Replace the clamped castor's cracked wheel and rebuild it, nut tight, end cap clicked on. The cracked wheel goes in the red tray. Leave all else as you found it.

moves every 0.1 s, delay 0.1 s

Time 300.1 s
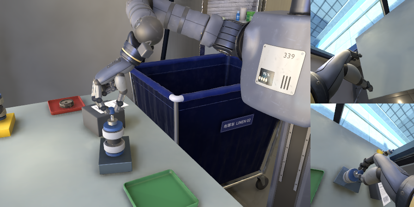C523 R469570417500600500401500487011t515534624i524559625m506560625r489542556l478542550e485510500 L554557306500600500585500552096t515512623i521394624m504394625r487393622l472396602e635561309

R501509500
R500506500
R500503500
hold
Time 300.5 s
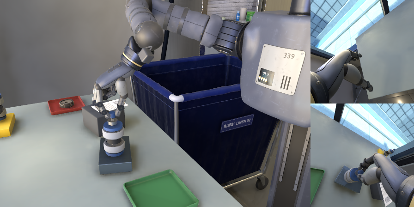C523 R469573416500600500401500487011t515534624i524559625m506560625r489542556l478542550e485512499 L554557306500600500585500552096t515512623i521394624m504394625r487393622l472396602e635561309

hold
Rt501507498i499496499m500497499
Rt500502500i500499500m500499500
Rt500499500i500501500m500501500
Rt500498500i500502500m500502500
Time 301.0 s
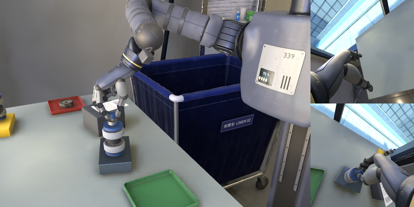C523 R469573416500600500401500487011t515534624i524559625m506560625r489542556l478542550e485512499 L554557306500600500585500552096t515512623i521394624m504394625r487393622l472396602e635561309

Rt500497500i500504500m500503500
Rt500496500i500504500m500504500
Rr500500501l500500501
Ri500502500r500500503l500498504
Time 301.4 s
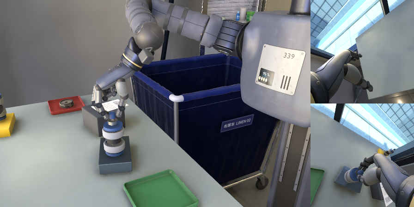C523 R469573416500600500401500487018t514530624i524563625m506564625r489542556l478542550e485512499 L554557306500600500585500552096t515512623i521394624m504394625r487393622l472396602e635561309

Rt501499500i500502500m500501500r501497505l501497504
Rt501499500r500498506l500499503
R500499500m500501500r500499503l501498503
R500493501r500500502l501498503
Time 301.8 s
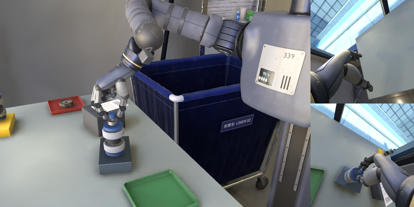C523 R469573416500600500401500487023t515528624i524566625m506566625r490540561l478540554e485512499 L554557306500600500585500552096t515512623i521394624m504394625r487393622l472396602e635561309

R499488501r500500502l501499503
R499489500r500500502
R500493500r500500502
R500496500r500500502l500501501
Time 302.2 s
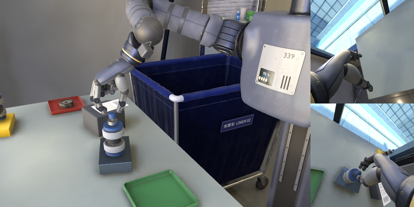C523 R469570416500600500401500487023t515528624i524566625m506566625r490540564l479538558e485510500 L554557306500600500585500552096t515512623i521394624m504394625r487393622l472396602e635561309

Rr500500502
Rl500500501
Rl500500501
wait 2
Rt500505500i500496500m500496500
hold
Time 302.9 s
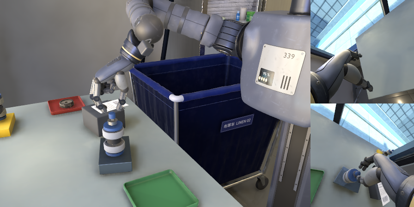C523 R469569416500600500401500487023t515528624i524566625m506566625r490540566l478539560e485510500 L554557306500600500585500552096t515512623i521394624m504394625r487393622l472396602e635561309

Rt500505500i500496500m500495500
Rt500504500i500496500m500495500
Rt500504500i500496500m500495500
Rt500504500i500495500m500495500
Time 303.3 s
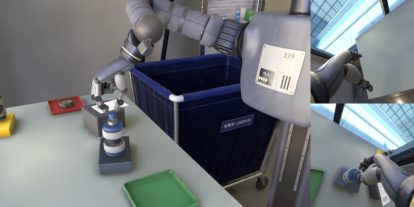C523 R469569416500600500401500487011t515534624i524560625m506560625r490540566l478539560e485510500 L554557306500600500585500552096t515512623i521394624m504394625r487393622l472396602e635561309

Rt500502500i500499500m500499500
Rt500507498i499497499m500497499r500500498l501500499
Rt500502500i500499500m500499500r500500499l501500500
Rt500506498i500496499m500497499r500500499l500500499
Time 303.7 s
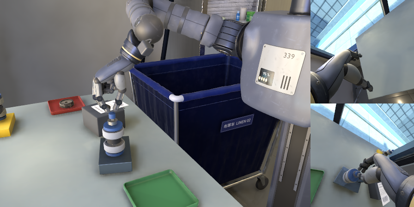C523 R469569416500600500401500487002t515539624i523557625m506556625r490540565l479539559e485510500 L554557306500600500585500552096t515512623i521394624m504394625r487393622l472396602e635561309

R500501500t501509497i499495499m500495498r500500497l500500497
R501502500t500497501i500500501m500500501r500500501l500500501
R501503500m500502501
R501504500l500500502
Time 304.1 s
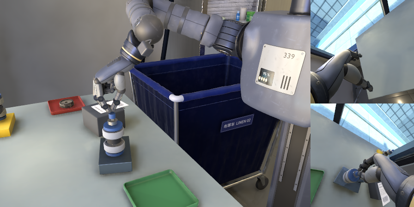C523 R469569416500600500401500487000t515541623i523555625m506554625r490540565l479539559e485510500 L554557306500600500585500552096t515512623i521394624m504394625r487393622l472396602e635561309

R500505500
R500507500
R501509500
R501510500m500501502
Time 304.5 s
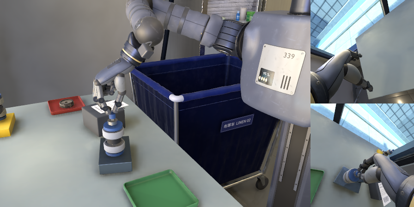C523 R469571416499600500401499487003t515537625i524556626m506555624r490540566l478539560e485511500 L554557306500600500585500552096t515512623i521394624m504394625r487393622l472396602e635561309

R501512500t500501500
R502514500m501502503e499502498
R502516500
R502518500m501503504
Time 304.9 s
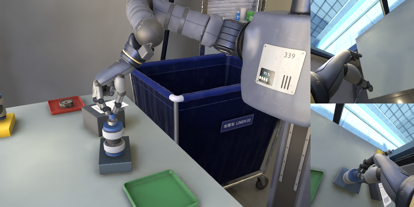C523 R469571416498600499401498487003t515537625i524556626m506554623r490540566l478539560e485511500 L554557306500600500585500552096t515512623i521394624m504394625r487393622l472396602e635561309

R502519500
Rt500502499m501504504
R502517500m501504505
R502512500m501505505
R502508500m501505506
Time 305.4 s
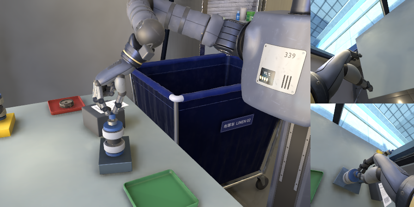C523 R469571417498600499401498487003t515537624i524556626m506554623r490540566l478539560e485511500 L554557306500600500585500552096t515512623i521394624m504394625r487393622l472396602e635561309

R502503500t499503499
R502500499m500506505
R502498499t500501500
R501498499t500499501
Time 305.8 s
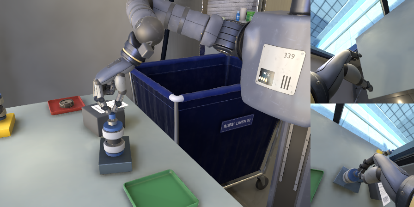C523 R469570417500600500401500487002t514539624i524556626m506557627r490540566l478539560e485510500 L554557306500600500585500552096t515512623i521394624m504394625r487393622l472396602e635561309

Rm500502500
Rm500497497
Rm500496497
hold
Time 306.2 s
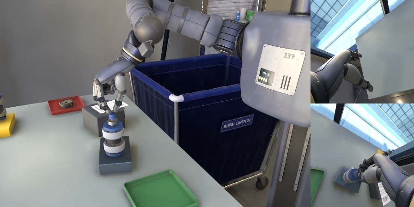C523 R470570416500600500401500487005t514538625i524556626m506559628r490540566l478539560e485510500 L554557306500600500585500552096t515512623i521394624m504394625r487393622l472396602e635561309

Rt501493500i500507500m500506499
Rt501488499i500512499m500511499
Rt500489500
Ri500506500
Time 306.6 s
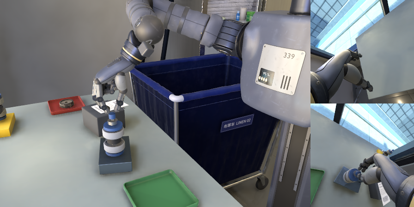C523 R469569416500600500401500487015t515532624i523562626m506562625r490540566l478539560e485510500 L554557306500600500585500552096t515512623i521394624m504394625r487393622l472396602e635561309

Rm500502500
hold
hold
R500499500
hold
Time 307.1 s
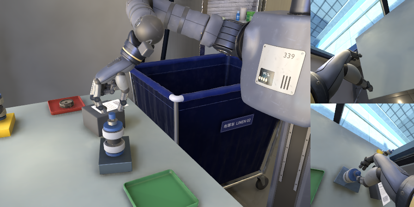C523 R469569416500600500401500487027t515525625i524568626m506568625r490540566l478539560e485510500 L554557306500600500585500552096t515512623i521394624m504394625r487393622l472396602e635561309

hold
R500504500
R499510500
R499513500
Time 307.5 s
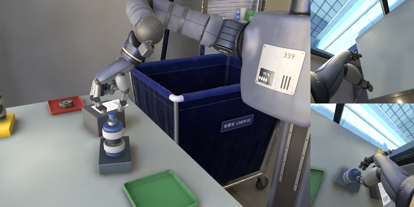C523 R469571416500600500401500487027t515525625i524568626m506568625r490540566l478539560e485511500 L554557306500600500585500552096t515512623i521394624m504394625r487393622l472396602e635561309

R500510500
R500505500
hold
R500501501
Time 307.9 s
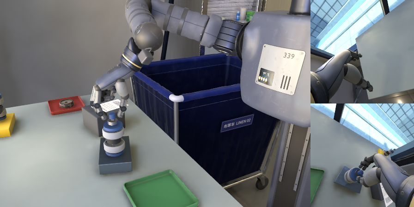C523 R469574416500600500401500487027t515525625i524568626m506568625r490540566l478539560e485512499 L554557306500600500585500552096t515512623i521394624m504394625r487393622l472396602e635561309

hold
hold
Rt500507500i500494500m500495500
hold
Rt500506500i500494500m500495500
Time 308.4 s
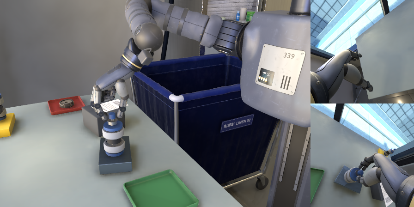C523 R469574416500600500401500487021t515529625i524565626m506565625r490540566l478539560e485512500 L554557306500600500585500552096t515512623i521394624m504394625r487393622l472396602e635561309

Rt500505500i500494500m500495500
Rt500501500i500494500m500495500
Ri500494499m500495500
Rt500504499i500498499m500499500
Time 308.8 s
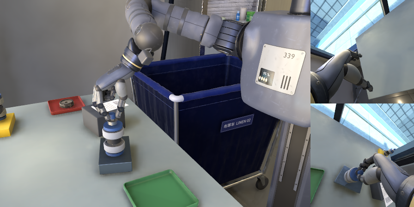C523 R469574416500600500401500487012t515532625i524558626m507560626r490540566l478539560e485512500 L554557306500600500585500552096t515512623i521394624m504394625r487393622l472396602e635561309

Rt501511497i499496498m500498498r500500499l500500499
Rt502518495i498494498m499495497r500500497l501500497
Rt502520493i498491497m499493496
R500498500r500500497l501501497
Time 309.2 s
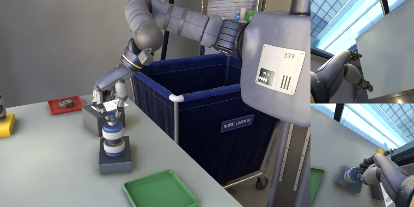C523 R469574416500600500401500487009t515534625i524558626m506559625r490540564l479539557e485513500 L554557306500600500585500552096t515512623i521394624m504394625r487393622l472396602e635561309

R499497500m500492497r500500497l501501497
R499496500
Rm500493497r500500497l500500498
hold
